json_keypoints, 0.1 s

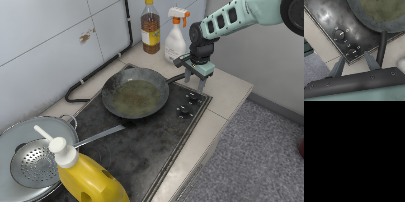R 693 222 79, -3 6 -100, 85 52 0, 60. Camera 130 408 686, 64 -2 -77, -9 -99 -5
{"arm": {"points": [697.3, 214.2, 198.8, 659.5, 200.6, 78.9, 727.4, 242.5, 79.3]}}

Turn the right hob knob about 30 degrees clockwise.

{"arm": {"points": [686.5, 213.6, 158.2, 653.4, 192.3, 38.1, 720.3, 235.9, 38.4]}}
